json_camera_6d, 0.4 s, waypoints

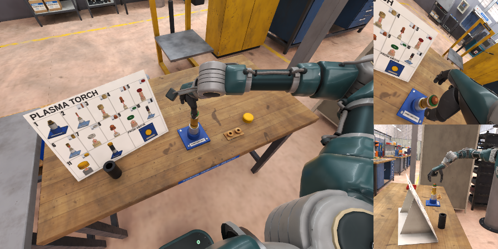R 8 -62 611, 0 60 80, -39 -73 56, 71, tips 15 5 124, 24 89 125, 6 93 125, -10 40 66, -21 39 60. Base. Head -24 53. Camera 660, 0 -60 -80
{"arm": {"position": [0.008, -0.062, 0.611], "rotation": [-0.919, 0.317, -0.235, -0.395, -0.731, 0.557], "gripper": 0.071, "thumb": [0.015, 0.005, 0.124], "index": [0.024, 0.089, 0.125], "middle": [0.006, 0.093, 0.125], "ring": [-0.010, 0.040, 0.066], "little": [-0.021, 0.039, 0.060]}, "base": [0.000, 0.000, 0.000], "head": [-0.413, 0.918]}

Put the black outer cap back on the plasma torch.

{"arm": {"position": [-0.095, 0.003, 0.600], "rotation": [-0.919, 0.318, -0.235, -0.395, -0.731, 0.557], "gripper": 0.055, "thumb": [0.015, 0.012, 0.124], "index": [0.024, 0.082, 0.125], "middle": [0.006, 0.083, 0.125], "ring": [-0.011, 0.040, 0.066], "little": [-0.021, 0.039, 0.060]}, "base": [0.000, 0.000, 0.000], "head": [-0.413, 0.917]}
